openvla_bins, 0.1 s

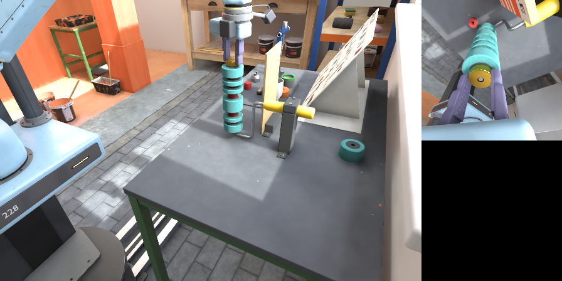R 65 -202 649, 5 81 58, 67 40 -62, 30. Camera 452, -5 -81 -58

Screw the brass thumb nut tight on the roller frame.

127 129 127 129 145 140 0
